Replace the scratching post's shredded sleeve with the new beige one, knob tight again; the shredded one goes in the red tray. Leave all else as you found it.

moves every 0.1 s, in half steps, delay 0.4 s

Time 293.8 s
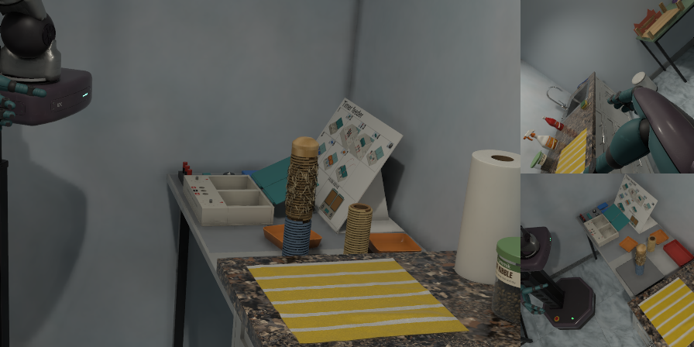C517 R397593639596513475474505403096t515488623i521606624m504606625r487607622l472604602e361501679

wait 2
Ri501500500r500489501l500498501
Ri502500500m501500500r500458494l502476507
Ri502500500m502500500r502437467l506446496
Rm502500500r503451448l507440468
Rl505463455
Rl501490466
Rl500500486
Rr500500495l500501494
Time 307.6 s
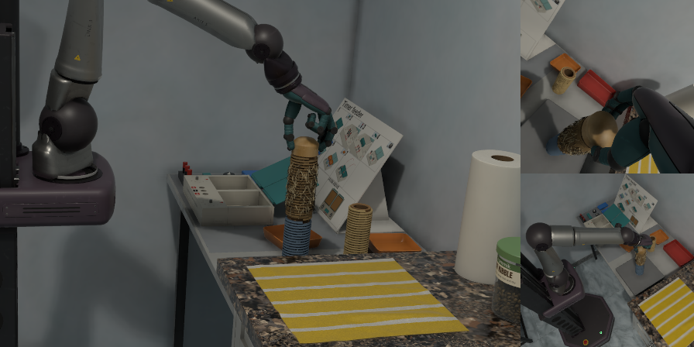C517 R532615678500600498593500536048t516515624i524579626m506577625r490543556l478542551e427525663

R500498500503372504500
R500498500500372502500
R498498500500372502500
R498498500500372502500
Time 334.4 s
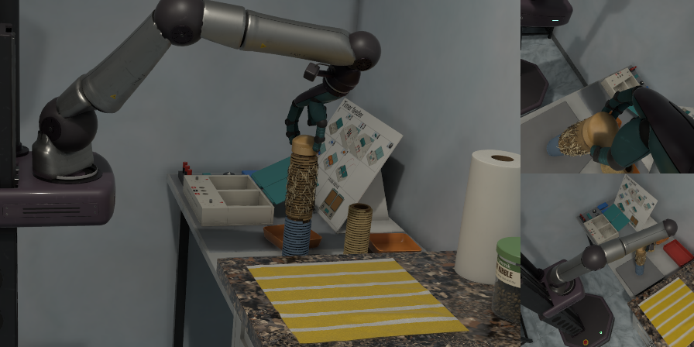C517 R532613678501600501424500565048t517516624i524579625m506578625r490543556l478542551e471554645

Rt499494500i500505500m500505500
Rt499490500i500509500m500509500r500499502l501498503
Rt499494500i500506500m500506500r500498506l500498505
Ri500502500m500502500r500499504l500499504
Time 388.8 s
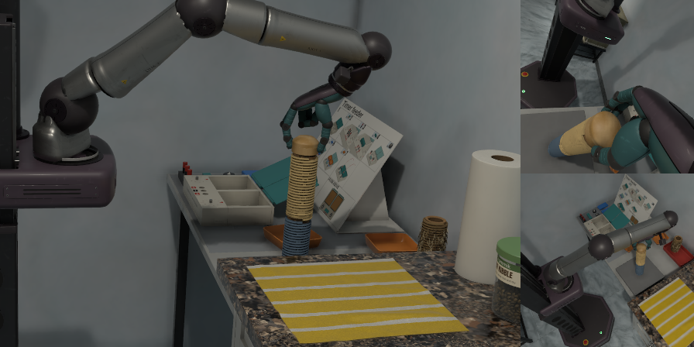C517 R531615678500600500414500550048t515515624i524578625m506578625r490540560l479540555e472545647

R496500501500634498500t503529493r499501499l500501498
R496500501500632498500
R498500500500632500500
R498500498500628498500i498486498m499484496r500502499
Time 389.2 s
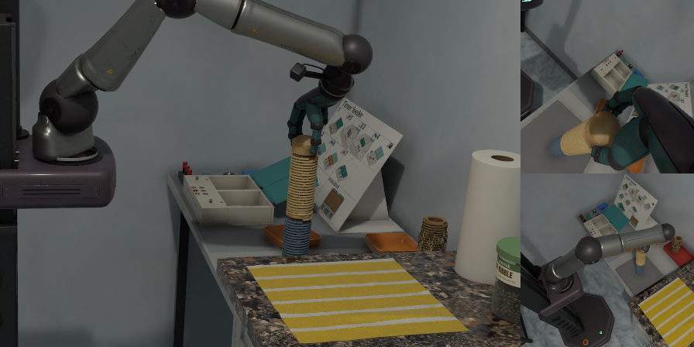C517 R531615678500600500475500597048t515515624i525578625m507578625r491541557l479541552e457533643

R498500498500618498500
R496500499500608498500
R498500498500594498500
R498500498500580498500
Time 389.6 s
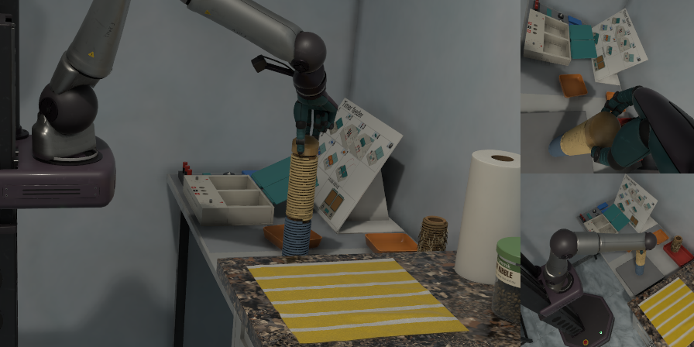C517 R531615678499600499544501590048t515515624i525577625m507578625r490542556l478542551e444524649

R498500500500570500500
R498500500500566500500
R498500500500566500500
R498500500500566500500
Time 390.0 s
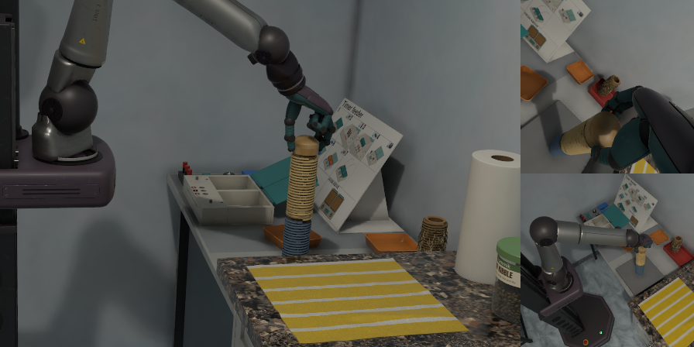C517 R531615678500600500591501541048t515515624i524578625m506578625r490543556l478542551e432517662

R498500500500568500500
R498500500498570500500
R498500500498582500500
R500500498498600500500
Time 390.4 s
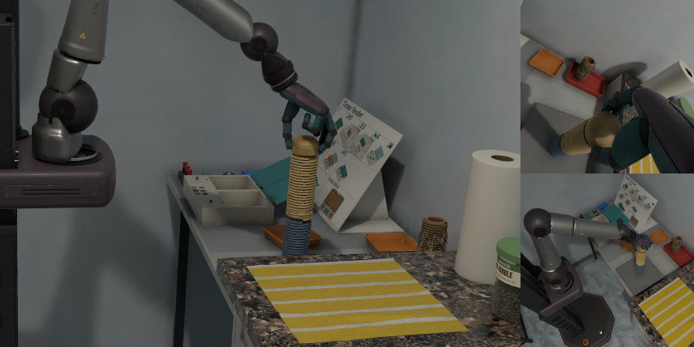C517 R531615679500600500600500495048t515515624i524578625m506578625r490543556l478542551e429516675

R500500498498616500500
R500500498498626500500
R500500498498630500500
R500500498500632500500t504530493i498486497
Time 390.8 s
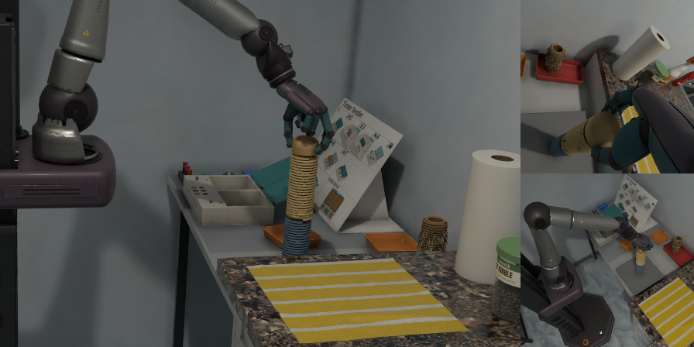C517 R531615679500600501588500452048t515515624i524578625m506578625r490543556l478542551e431518685

R500500498500632502500
R498500498500632502500
R498500498500632502500
R498500498502632502500
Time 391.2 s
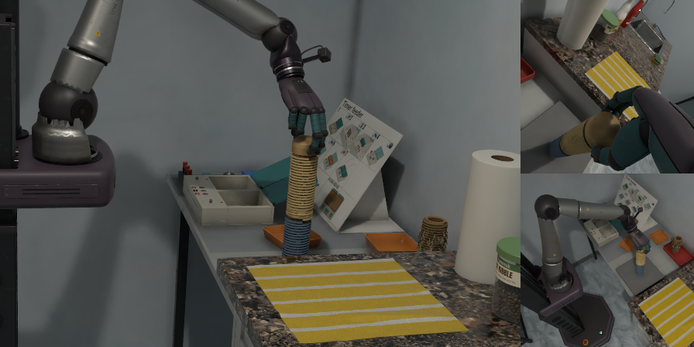C517 R532615679501600500539500408048t515515624i524577625m506578625r490543556l478542551e439523696

R500500498502618502500
R500500498502596502500t503528494m501485496
R500500498502564502500t502514498i499493499m500493498
R500500498502538502500t500499500i500501500m499500500
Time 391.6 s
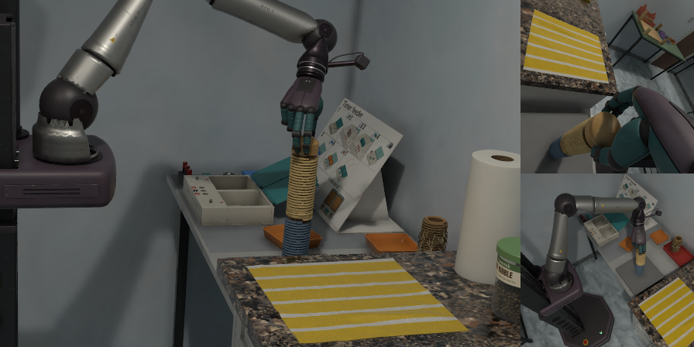C517 R532615678501600499452500412048t515515624i524577625m506578625r490543556l478542551e460538706

R500500498504518501500t501498500i500502500m499502500
Rt501496500i500504500m500504500
R498500500t500490500i500510500m501509500r500498502l500499502
Rt500492500m501509500r500499504l500499503
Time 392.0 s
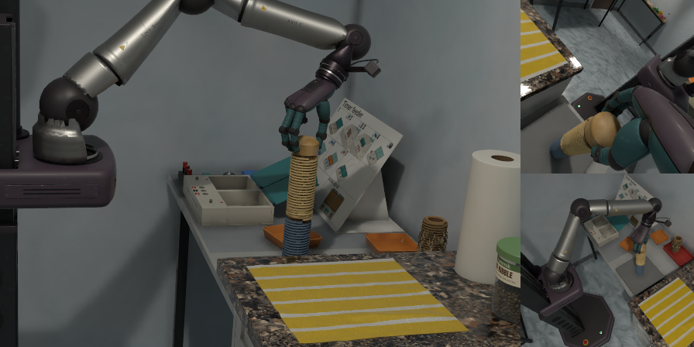C517 R532615678501600498413500450049t515515624i524578625m506579625r490543556l478542551e469545703

Rt499496500i500504500m501504500r500497504l501498506
Rr500499505l500499504
R498498498500472500500r500500504
R498498498500428500500r500500504l500500502
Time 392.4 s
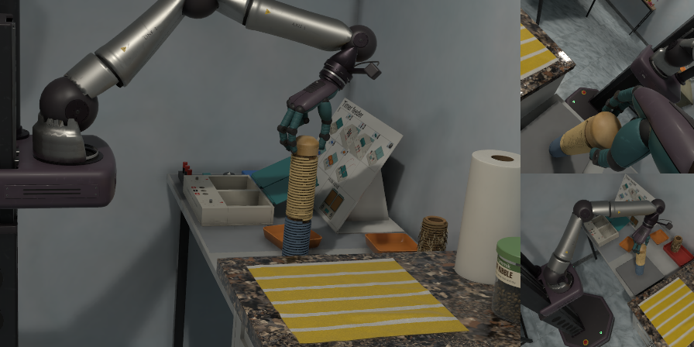C517 R532615678500600500411500455064t515507625i524586625m506586626r490542557l478541552e469545703

R496498501500392500500r500500502
R496498499500374500500r500500502
R496498499498368500500r500500502l501500501e406426490
R498498498498368500500
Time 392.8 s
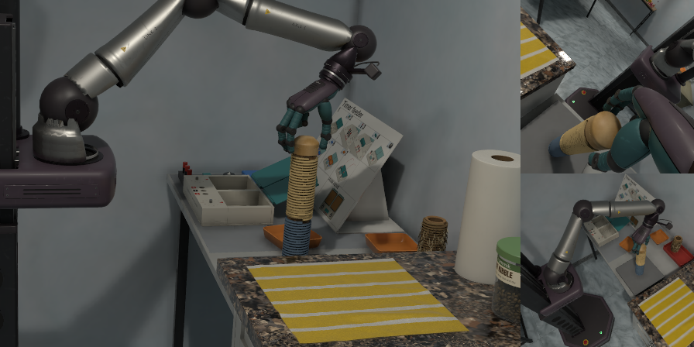C517 R532615678500600500413500451067t515506624i524588625m506588626r490541562l478540556e469545703

R498498498498368500500l500500501
R498498500500368498500l500499501
R498500500500368498500
R496500501500368498500
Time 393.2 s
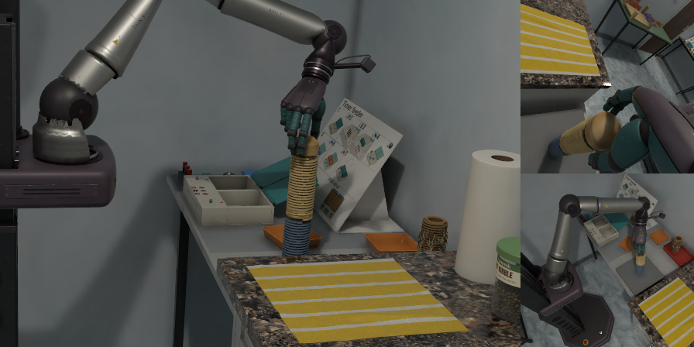C517 R531615678500600500474500403067t515506624i524588625m506588626r490540566l479540558e451531703

R496498499500376498500
R498498498500390498500
R498498498502404500500
R498498498502416500500
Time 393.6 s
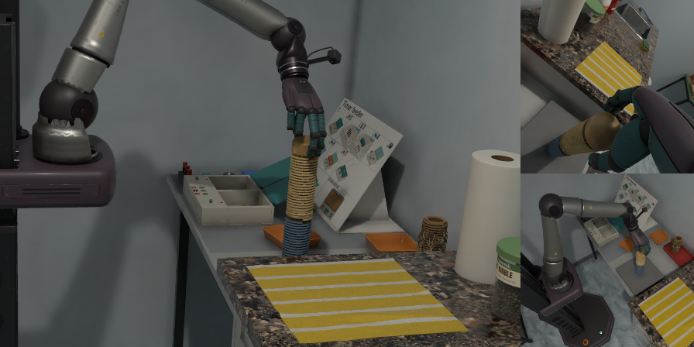C517 R532615678499600500552500415067t515506624i524588625m506588626r490540566l479539559e436520692

R499496496502424498500
R499496496500430498500
R499498496500434498500
R499498496502434498500
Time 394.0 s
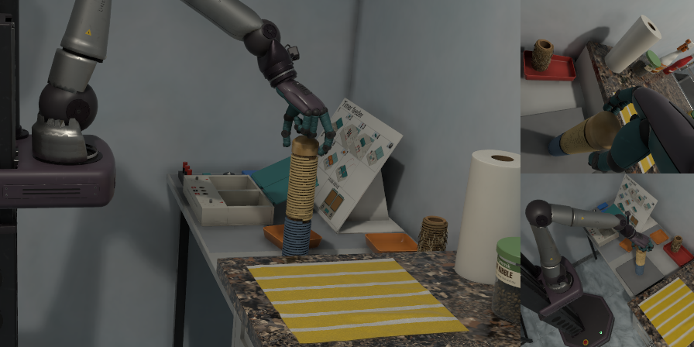C517 R531615679499600500594501465067t515506624i524588625m506588626r490540566l479539559e430517680

R499498496502430498500
R500496498502426500500
R500496500502420500500
R498496500502404500500
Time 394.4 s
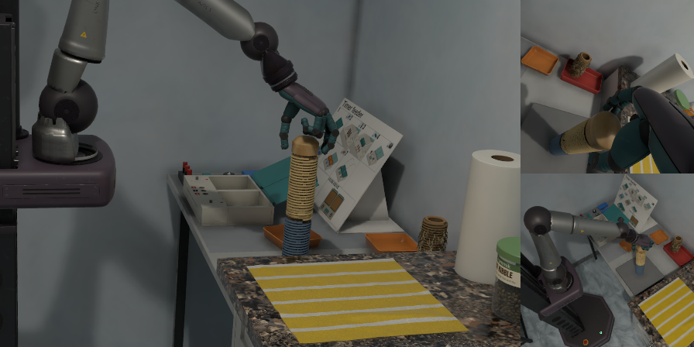C517 R531615679499600499600501507067t515506624i524588625m506588626r490540566l479539559e430516670

R498498498504386499500
R500498498504374499500
R500498498504368499500
R498500498502368502500
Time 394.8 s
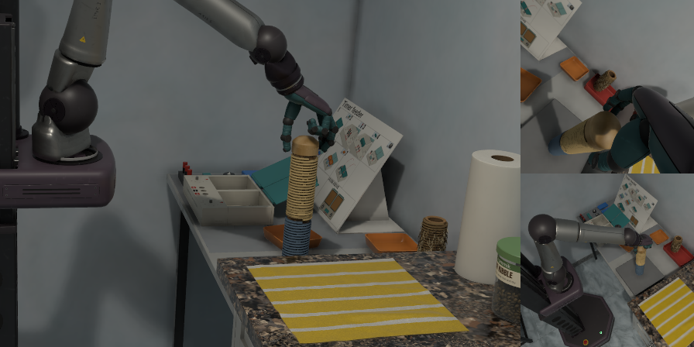C517 R531615679499600499586501551067t515506624i524588625m506588626r490540566l479539559e435518659

R497500496500368502500
R497500496500368502500
R497500496500368502500
R496502499498368502500
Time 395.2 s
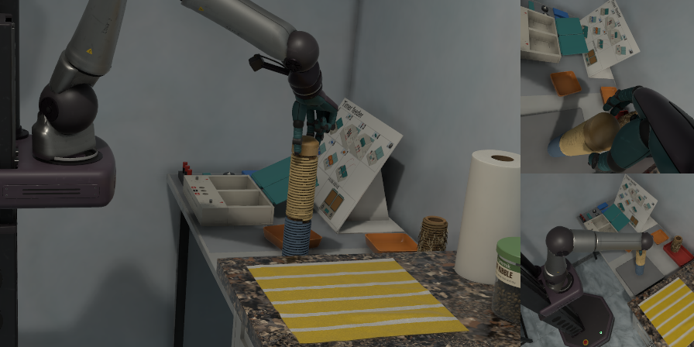C517 R532615679501600500526500596067t515506624i524588625m506588626r490540566l479539559e450528646

R496502499498374502500
R498500500498394502500
R498500500498420502500t500507500i500493500m500493500
R498500500496450501500t500512500i500488500m500488500
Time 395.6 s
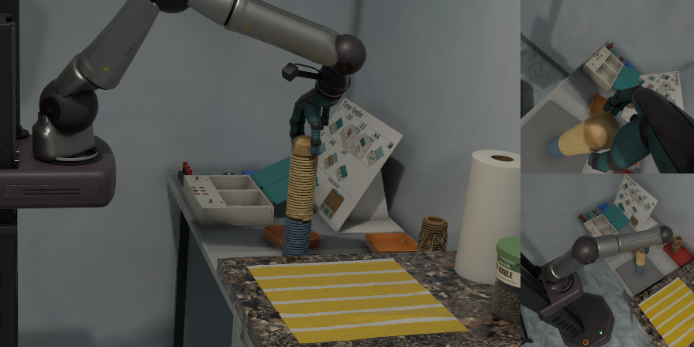C517 R532615678501600501448500586067t515506624i524588625m506588626r490540566l479539559e467541644

R496500501496474501500t500511500i500488500m500488500
R496500499498490500500t500510500i500495500m500494500
R498500498t500504500m500497499r500500499
Rt501516498i499493499m500493498r500500497l501501498
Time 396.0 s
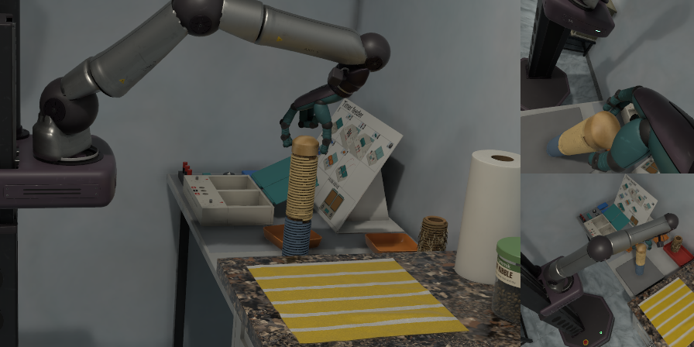C517 R532615678500600501410500544064t515507625i524586625m506586626r490540566l479539559e474547648

Rt503527494i499487498m500488496
Rt503528494i499486498m500487496r500500497l501500497
R498498498500510500500t503530493i498483497m499484496r500500497l500500498
R498498498500548500500r500500497l500500498
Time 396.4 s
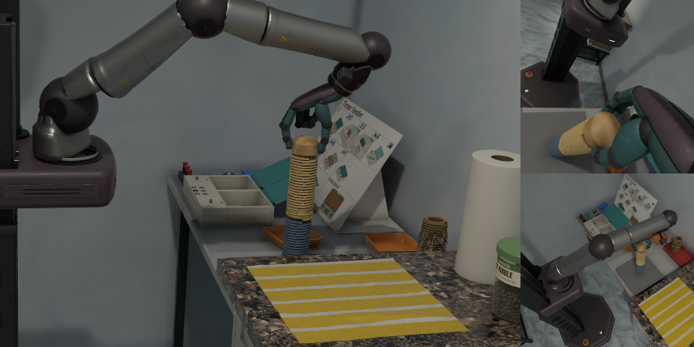C517 R531615679500600500406500533050t515514625i524579626m506579626r490540566l479539559e476548650

R496498499500590500500r500500497l500500498
R498498498500618500500r500500497l501501498
R498498498500630500500
R498498500500632500500r500501497l500501498
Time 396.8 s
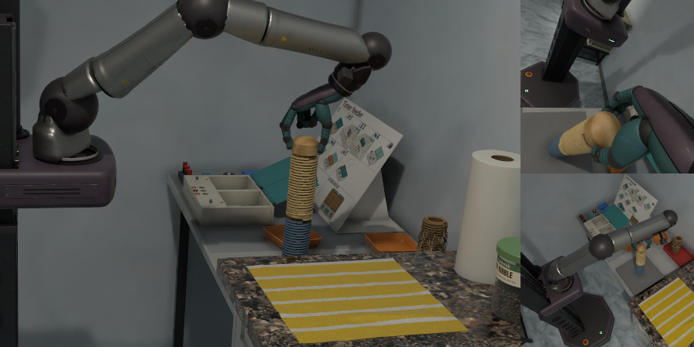C517 R531615679500600500407500537047t515516625i524578626m506578625r490540562l479539556e475547649

R498498500500632498500
R498498500500632498500
R498498500500634498500r499501499l500501499
R498498500502634498500
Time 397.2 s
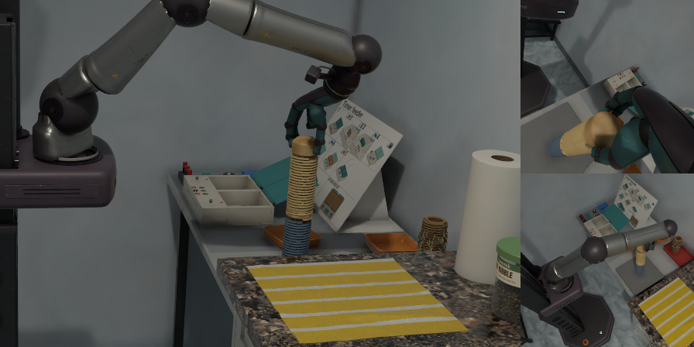C517 R531615678500600500452500588047t514515625i524578626m505577625r490540559l479540554e463537643

R498500498500630498500
R498500498500620498500m501486496r500502499l500500499
R498500498500610498500
R498500498500598498500
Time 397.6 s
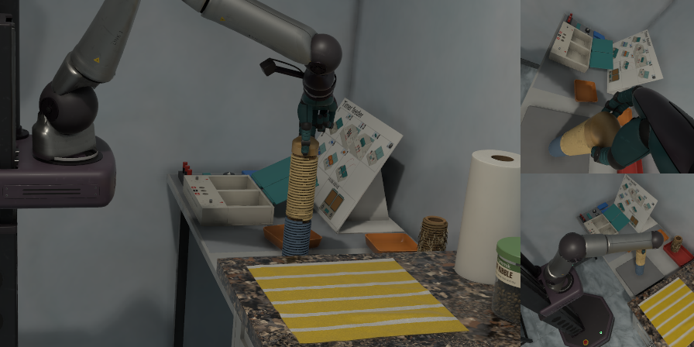C517 R531615679499600499531501595047t515515625i524578626m505577625r490542557l478541552e445525648

R496500501500586498500
R498500500498574500500
R498500500500568500500
R498500500500566500500
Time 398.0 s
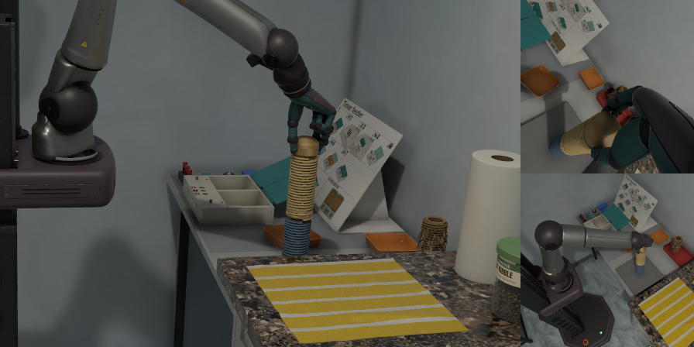C517 R532615678499600500586500551047t515515625i524577626m506577625r490543556l478542551e433518661

R498500500500568500500
R498500500498568500500
R498500500498568500500
R498500500498580500500
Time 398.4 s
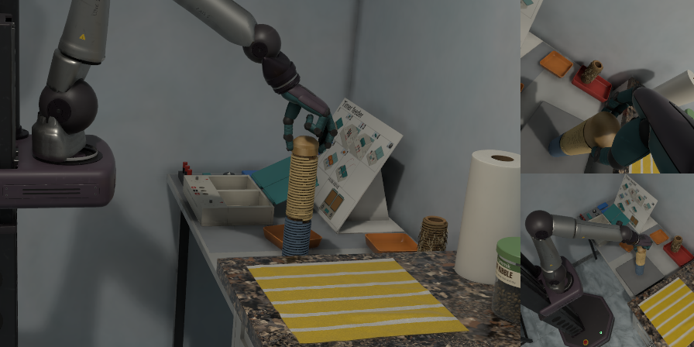C517 R532615678499600500599501512047t515515625i524577626m506577625r490543556l478542551e430516669

R498500500498598500500
R500500500496614501500
R500498498496624501500
R500498498498628500500
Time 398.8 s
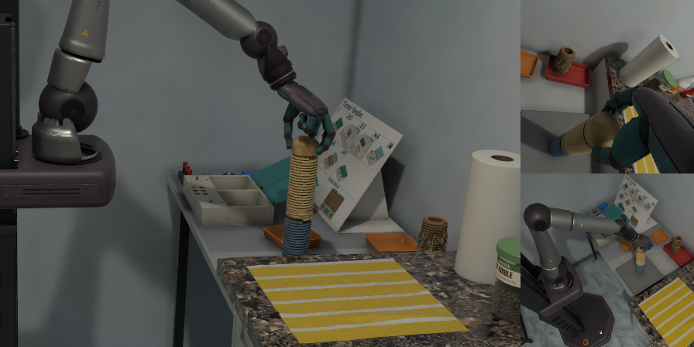C517 R531615678500600501596501471047t514515625i524577626m506577625r490543556l478542551e429516679

R498498498498632500500
R498500498498632502500
R498500498500632502500
R498500498500632502500
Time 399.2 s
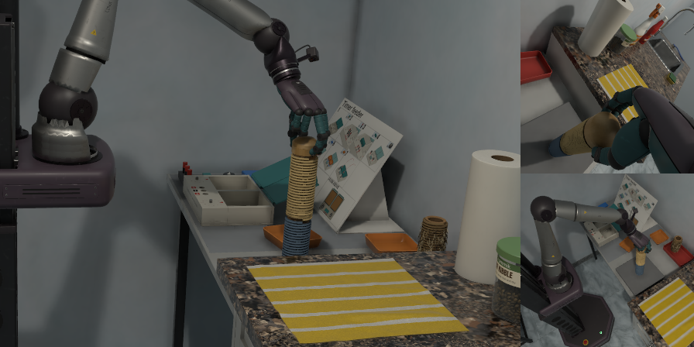C517 R531615678500600501550500413047t514515625i524577626m506577625r490543556l478542551e439523696

R498500498500632502500
R500500498500618502500
R500498498502596502500
R498498498502568502500t503516498i499492499m500492499
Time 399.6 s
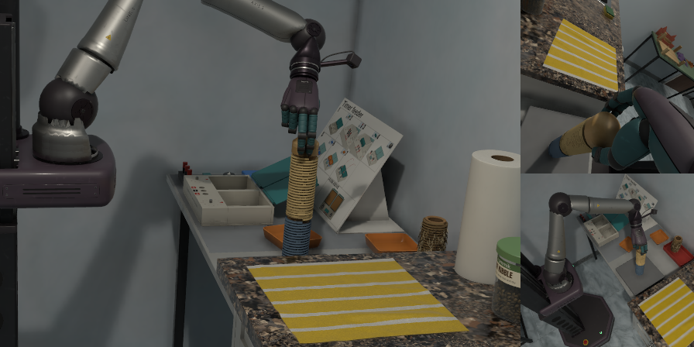C517 R531615678501600500482500402047t514515625i524577626m506577625r490543556l478542551e451531705

R498500498502540502500t501500500i500499500m500499500
R498500498500520500500t500498500i500502500m500502500
Rt500496500i500504500m500504500
Rt501491500i500510500m500510500r500499502l500499501
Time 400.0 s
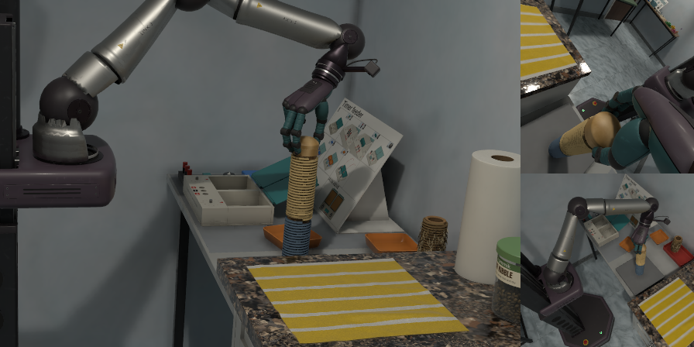C517 R531615678501600499421500439047t513515625i524577626m506577625r490543556l478542551e466543705

Rr500498505l501497503
Rt501496500i500505500m500505500r500499504l501498505
Rr500498506
R498498498502476500500r500499505l500500502
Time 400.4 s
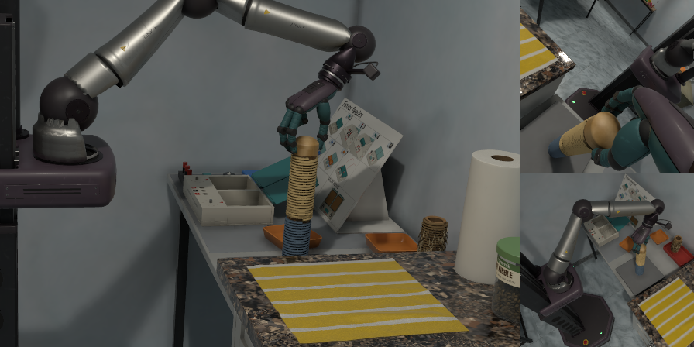C517 R531615678500600499411500455055t513511625i524581626m506581626r490543556l478542551e469546704

R500498498502434500500t501501500r500499504l500500502
R498498498500394500500e435448515
R498498500500374500500r500500502l501500502
R498498500498368500500
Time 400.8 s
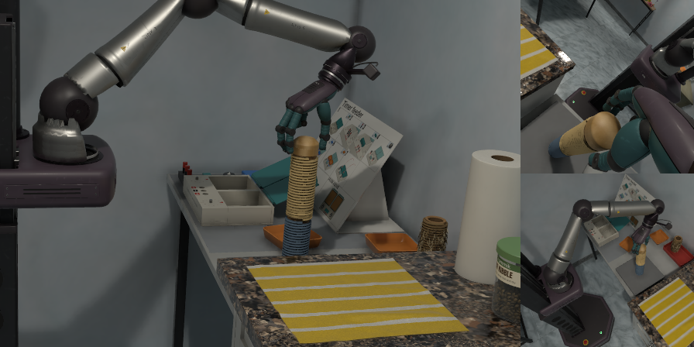C517 R531615678500600499411500454068t514505625i524588626m506588626r490541562l479539556e469545704

R498498500498368500500l500500502
R498498500498368500500
R498498500500368500500l500500501
R498498498500368500500
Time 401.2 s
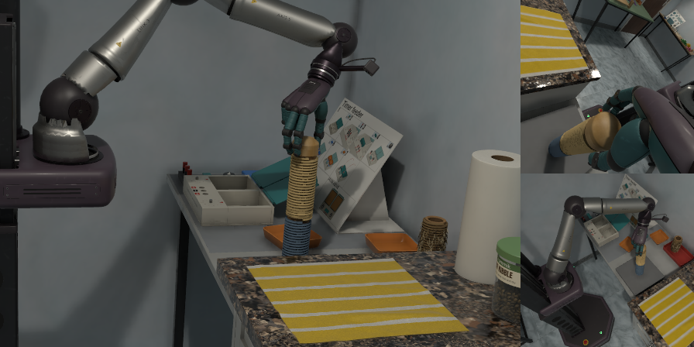C517 R531615678500600501445501416067t515506625i524588626m506588626r490540565l478539557e459538706

R498498500500368498500
R498498500500376498500
R496498501502390498500
R498500498502402498500
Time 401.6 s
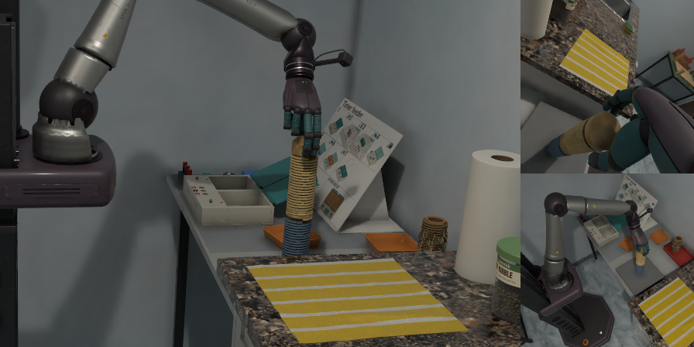C517 R532615678499600500532501405067t515506625i524588626m506588626r490540566l478539559e439523696

R498498498502414498500
R499496496500424498500
R499496496500430498500
R499498496502434498500
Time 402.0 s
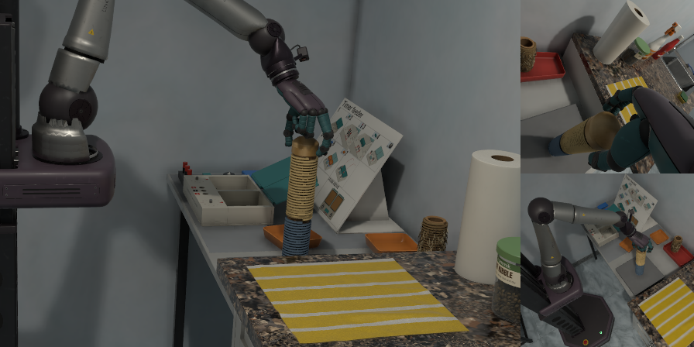C517 R531615679499600500583501445067t515506625i524588626m506588626r490540566l478539559e431518686

R497498496502432498500
R498498498502430500500
R500496498502428500500
R500496500504422499500
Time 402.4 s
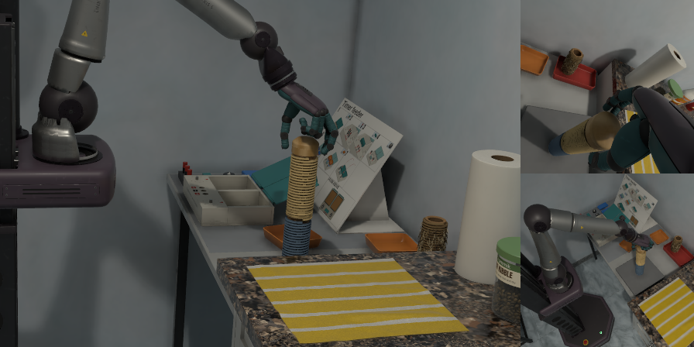C517 R531616679499600499600501497067t515506625i524588626m506588626r490540566l478539559e430516673

R500496500504406499500
R500498500504386499500
R500498498502374500500
R500498498502370500500
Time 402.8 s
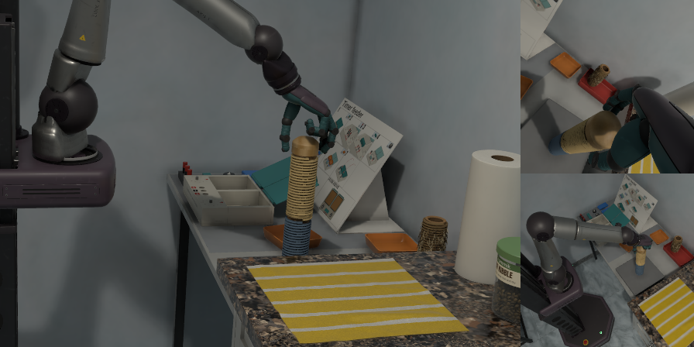C517 R531616678499600499594501533067t515506625i524588626m506588626r490540566l478539559e432517665

R498498498502368500500
R498500498502368502500
R498500498502368502500
R498500498500370502500
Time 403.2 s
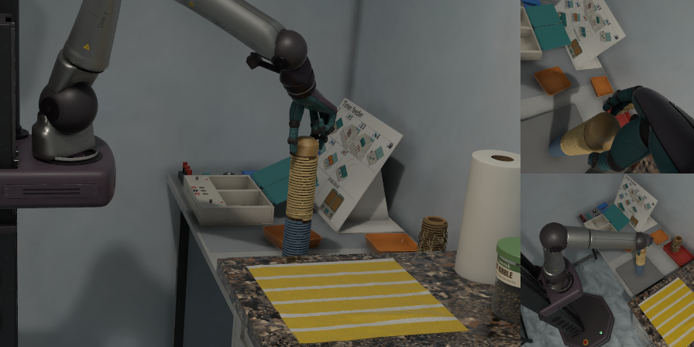C517 R531615679500600499547501588067t515506625i524588626m506588626r490540566l478539559e445524649

R496500499498370502500
R496500499498372502500
R498500498498390502500
R498500498498416502500t500504500i499495500m500494500
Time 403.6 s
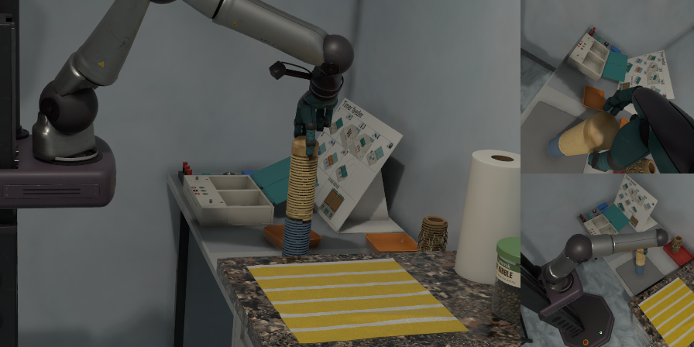C517 R532615679501600500468500595067t515506625i524588626m506588626r490540566l478539559e463537643

R498500500498448502500t500510500i499489500m500488500
R496498501498472502500t500510500i500489500m500488500
R498500500498488500500t500510499i500490499m500494499
Rt500502499i500498499
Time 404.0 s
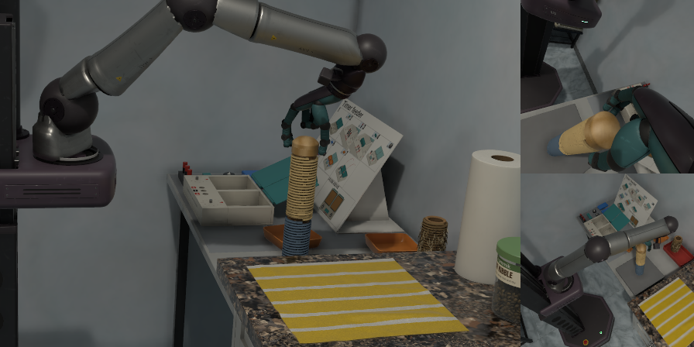C517 R532615678501600501416500555067t515506625i524588626m506588626r490540566l478539559e473545647

Rt501513498i499494499m500492497r500500497l500500498
Rt501524495i499489498m500487496l501500497
R498498498t501527495i498486498m500485496r500500497
R498498498500508500500t501528494i498484498m499483496r500500497l501501497
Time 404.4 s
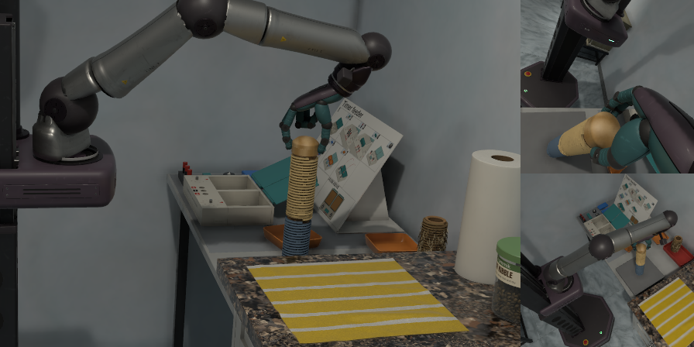C517 R531615679500600501405500533050t515514625i524579626m506579626r490540566l478539559e476548650

R498498498500546500500r500500497
R498498498500588500500r500500497l500501498
R498498500500618500500r500500497l500500498
R500498500500628500500
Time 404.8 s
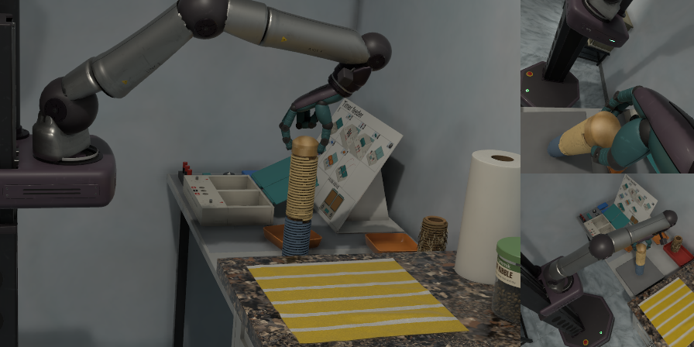C517 R531615679500600500405500533048t515515624i524578625m507578625r490540563l479539556e476548650

R500498500500632500500t502529493r500501497l500501498
R500498498500634498500
R500498498500634498500
R498498498500632498500r499501499l500501499
